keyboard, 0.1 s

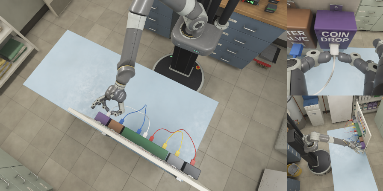R -252 923 199, -42 62 -66, -85 -2 52, 13, tips 0 -21 157, 30 95 176, 0 16 159, -30 95 176. Base. Camera 1162, -6 95 31, 100 6 0

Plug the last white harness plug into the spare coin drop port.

> x13
